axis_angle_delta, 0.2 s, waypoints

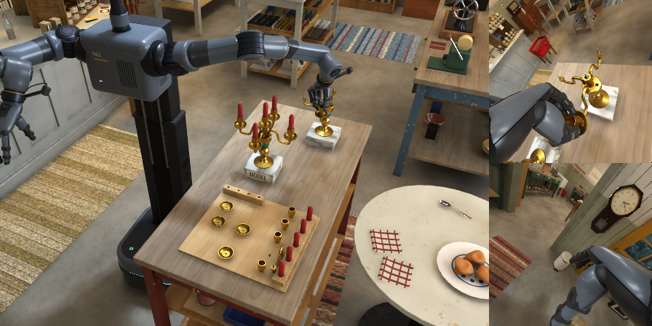R 607 -27 423, 0 0 -100, 100 0 0, 96, tips 17 -13 122, 29 106 123, 6 107 125, -18 107 121. L -225 715 241, 14 23 -96, 65 71 26, 20, tips 16 -28 123, 25 -65 124, 6 -66 124, -14 -43 56. Base. Camera 1337 959 1205, -73 -27 -63, -35 94 0

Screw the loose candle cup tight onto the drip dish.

right position: -0.1 0.0 0.0; rotation: -0.01 -0.98 0.21 0.1; thumb: 0.0 0.0 0.0
left position: 0.0 0.1 0.0; rotation: -0.05 0.03 -1.00 26.6; gripper: 0.5; thumb: 0.1 -1.1 -0.3; index: 0.0 0.4 0.0; middle: 0.0 0.6 -0.3; ring: 0.0 0.1 0.0
base: 0.0 0.0 0.0
